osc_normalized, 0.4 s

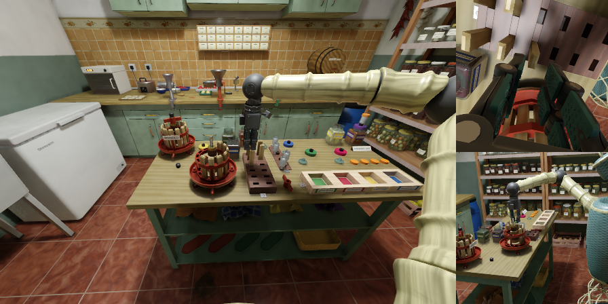R 692 -197 156, 0 0 -100, -99 13 1, 27. Base. Head -9 33. Camera 139 -15 488, 83 -13 -55, -16 -99 0

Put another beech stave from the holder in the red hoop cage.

[0.013, -0.016, -0.186, 0.006, 0.006, 0.022, 1.00, 0.000, 0.000, 0.000, 0.000, 0.000]
